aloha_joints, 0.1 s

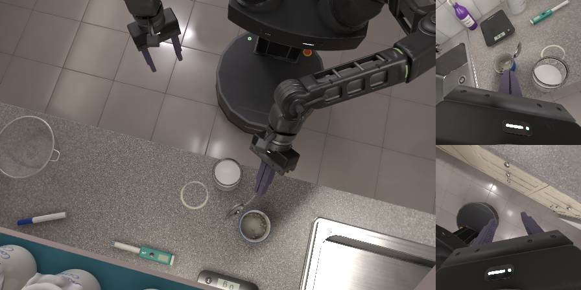R joints 111 19 112 109 -33 73 -32, 432 -329 159, 14 11 -98, 65 -76 0, 66. L joints 10 53 56 88 -99 63 30, 698 0 127, 68 -1 -73, -49 -75 -44, 2. Torso joints 557. Camera 799 -90 968, -21 -5 -98, -25 97 0
[0.183, 0.925, 0.977, 1.530, -1.725, 1.093, 0.531, 0.01, 1.931, 0.338, 1.948, 1.904, -0.580, 1.269, -0.562, 0.60, 0.557]

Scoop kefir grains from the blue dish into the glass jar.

[0.197, 0.949, 0.944, 1.562, -1.771, 1.045, 0.611, 0.00, 1.932, 0.338, 1.948, 1.904, -0.580, 1.269, -0.562, 0.60, 0.557]
